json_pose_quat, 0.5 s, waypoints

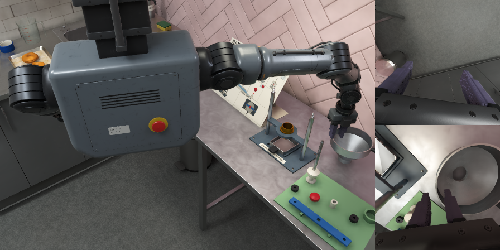R 208 -782 157, 0 0 -100, -10 -100 0, 29. L 636 204 232, 0 0 -100, 0 100 0, 94. Base. Camera -749 -36 1159, 75 -10 -66, -17 -99 -3
{"right": {"position": [0.208, -0.782, 0.157], "rotation": [0.000, -0.999, 0.048, -0.001], "gripper": 0.029}, "left": {"position": [0.636, 0.204, 0.232], "rotation": [0.000, 0.000, 1.000, 0.000], "gripper": 0.094}, "base": [0.000, 0.000, 0.000]}

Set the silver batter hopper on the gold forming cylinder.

{"right": {"position": [0.208, -0.782, 0.097], "rotation": [0.000, -0.999, 0.049, -0.001]}, "left": {"position": [0.636, 0.205, 0.232]}}
